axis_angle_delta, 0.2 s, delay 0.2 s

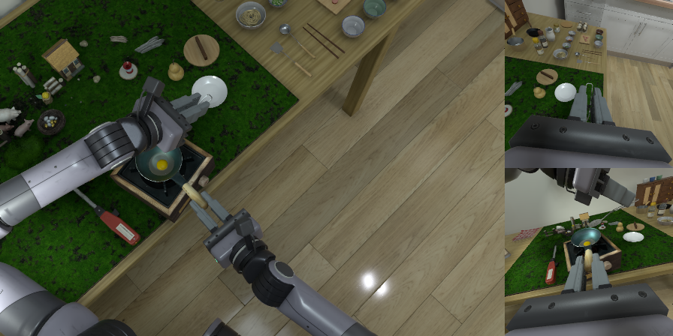R 329 336 120, 15 95 -26, 99 -16 -1, 16. L 458 456 179, 83 -7 -55, -9 -100 -2, 13. Camera 208 116 1058, 24 20 -95, 64 -77 0

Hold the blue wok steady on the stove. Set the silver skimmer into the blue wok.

right position: 0.0 0.0 0.0; rotation: 0.14 0.93 0.33 0.1; gripper: 1.1
left position: -3.2 0.5 -2.3; rotation: -0.21 -0.69 0.69 1.4; gripper: 0.9
